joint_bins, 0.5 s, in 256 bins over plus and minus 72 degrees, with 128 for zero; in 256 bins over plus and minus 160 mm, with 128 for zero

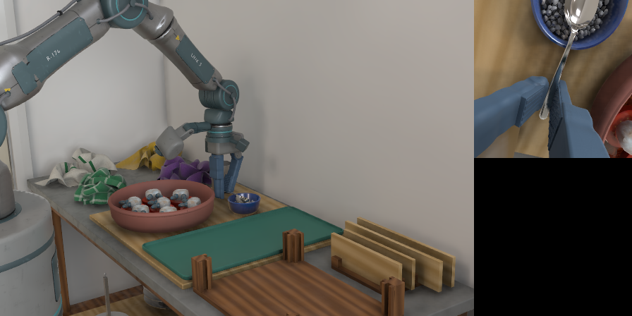R joints -25 57 78 -2 48 -78, 613 270 36, -4 -5 -100, -97 -25 5, 8. Torso joints 232. Base. Camera 49 -1374 622, 33 90 -28, 93 -36 -4

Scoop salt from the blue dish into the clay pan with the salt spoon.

132 125 129 143 129 112 0 128 128 128 128
